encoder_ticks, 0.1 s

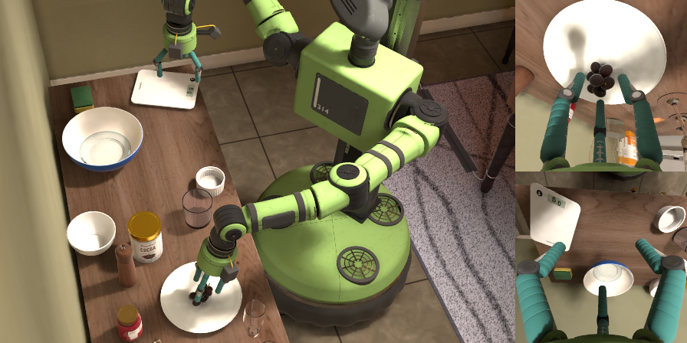R joints 27 126 -10 121 128 -91 19, 287 -392 231, 0 0 -100, 0 100 0, 102. L joints 94 -1 -102 37 -83 71 -99, 667 10 53, 26 -9 -96, -64 73 -24, 55. Torso joints 459. Camera 1333 575 1560, -53 -35 -77, -61 79 6
2359,3477,1930,3422,3499,1017,2266,102,3115,2033,885,2470,1105,2850,921,55,459

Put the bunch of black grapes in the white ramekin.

2359,3477,1929,3422,3499,1017,2267,102,3104,2022,883,2446,1102,2844,912,52,459
